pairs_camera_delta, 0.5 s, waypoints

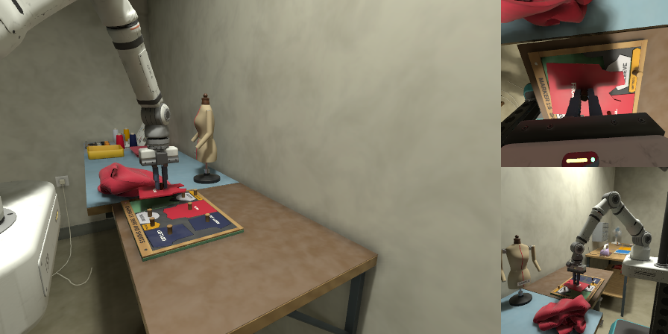R -290 58 820, -2 97 24, 85 -12 52, 12. Base. Camera 336, 2 -97 -24

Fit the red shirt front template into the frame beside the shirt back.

position x=-27 y=+29 z=+8 rotation rx=+0.3 ry=-7.3 rz=-1.6 grip=-12 | base forward=+0 left=+0 turn_left=+0.0
